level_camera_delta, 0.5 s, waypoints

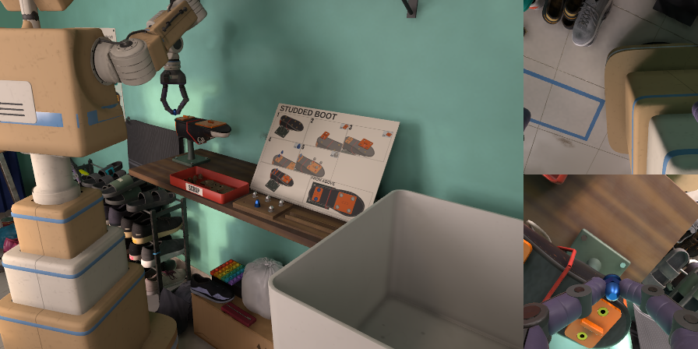R -316 305 1483, 0 100 -1, -99 0 11, 7, tips 0 -11 146, 0 13 146. L -742 543 1419, 0 100 0, 97 0 -25, 126, tips 0 75 146, 0 -74 147. Base. Camera 1269, 0 35 94, 100 0 0

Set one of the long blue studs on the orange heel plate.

R536508578501490500493t500521489i500469483 L500500500500500500500 B500500500
